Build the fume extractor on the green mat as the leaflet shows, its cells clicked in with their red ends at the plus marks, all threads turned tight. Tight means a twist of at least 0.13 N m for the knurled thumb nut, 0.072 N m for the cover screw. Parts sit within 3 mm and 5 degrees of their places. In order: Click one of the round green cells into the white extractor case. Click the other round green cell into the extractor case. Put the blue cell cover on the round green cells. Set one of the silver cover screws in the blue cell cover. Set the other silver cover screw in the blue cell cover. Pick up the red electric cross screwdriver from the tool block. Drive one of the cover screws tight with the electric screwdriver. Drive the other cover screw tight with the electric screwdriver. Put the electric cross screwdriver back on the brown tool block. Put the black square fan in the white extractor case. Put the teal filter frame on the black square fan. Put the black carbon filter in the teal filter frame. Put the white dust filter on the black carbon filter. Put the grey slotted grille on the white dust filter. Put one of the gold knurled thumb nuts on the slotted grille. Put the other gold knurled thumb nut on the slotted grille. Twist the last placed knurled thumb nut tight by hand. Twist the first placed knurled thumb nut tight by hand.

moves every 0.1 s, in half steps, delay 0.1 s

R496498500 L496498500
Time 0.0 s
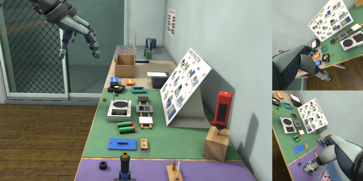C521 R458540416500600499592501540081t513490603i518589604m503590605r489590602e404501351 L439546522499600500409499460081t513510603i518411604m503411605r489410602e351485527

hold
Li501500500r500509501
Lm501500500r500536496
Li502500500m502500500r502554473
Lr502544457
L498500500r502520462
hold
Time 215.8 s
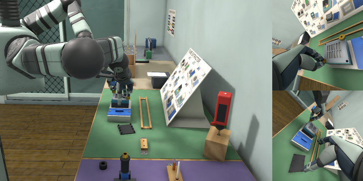C521 R490593458500600500525500597081t513490603i520590604m505590605r492534555e472530369 L475600507500600500432500427000t513466603i520456604m505454604r492466555e427507522

L498522500500490500500t501488495i499505498m500506498r500500499
L496518502500542502500t503478490i498510496m499510495r500500497
L492516503500588502500t502481491m499507496e476492583
L492516503500608502500t502485494i498507498m500503498r500500498e461494611
L495516507500608502500t502491496i499503499m500499500r500500498e451486596
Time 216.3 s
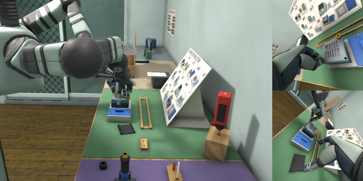C521 R489593458500600500525500597081t513490603i520590604m505590605r492534555e472530369 L475601508501600500408501461000t512464603i519459603m505459602r492466553e423505534

L495516507500606502500t501497499i499500501m500497502r500500498e450480570
L495516507500604502500t501499500i500499501m500497502r500500498e458500567
L497516506500606502500r500499498
L497516508500612502500i501497501m500500501
L497516508500616500500t501499500i501496501m500499501
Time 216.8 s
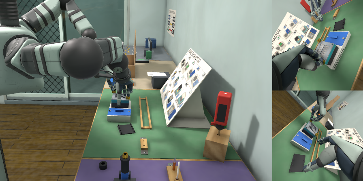C521 R489593458500600500525500597081t513490603i520590604m505590605r492534555e472530369 L475602508499600500415499552000t512465603i519459604m505456604r492465550e412505551

L499516506500618500500t501500500i501495501
R500500500 L501516506500618500500t500501501m500498501r500500501
L500516504500618500500t500503501i501494502m501496502r500501506
L500516504500616500500i501493503m501495502
L502516504500616500500t500504501i501492503m501494503
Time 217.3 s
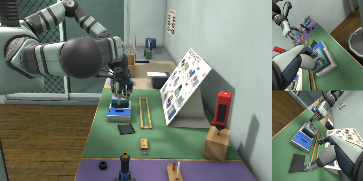C521 R489593458500600500525500597081t513490603i520590604m505590605r492534555e472530369 L476602509499600500503500600000t513466604i519458603m505457603r492466554e422513545

L502516502500618500500i501491503m501493503
L502516500500618498500t500503501i502491503
L500510498498592500500t500501500i502491503m500493503
L498498498498548500500t500499500
L496492498498490498500i502491503m500493503
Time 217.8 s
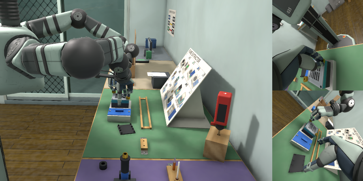C521 R490593458500600500525500597081t513490603i520590604m505590605r492534555e472530369 L477601508499600500575501566004t512469604i520453605m505452605r492466555e433523529

L492494501500434498500
L490496503500398498500i500497501m500498501
L491496505500386498500i499504499m500503499e443456583
L494498503500386498500i499506499m500504499
L494498501500386498500i499505499m500504499
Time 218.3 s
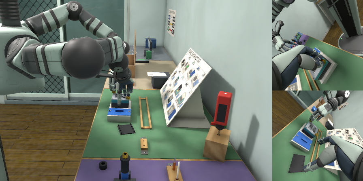C521 R490593459500600500525500597081t513490603i520590604m505590605r492534555e472530369 L476601509499600500502500600006t512468604i520450606m505451606r492466555e421512546

L496498498500386498500i500503499m500502499
L496498498500386498500i500501499
L496498498500386498500
L496498498500386498500
L498498498502386498500e510474463
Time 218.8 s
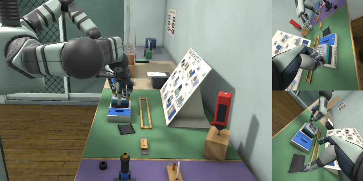C521 R490593459500600500525500597081t513490603i520590604m505590605r492534555e472530369 L475601509499600500415499552003t512468604i520453605m505453605r492466555e411504551

L498500496502388498500e531492454
L500500496500390498500e549518452
L500500496500394498500e558524431
L502498498500394498500
L500498496502390500500
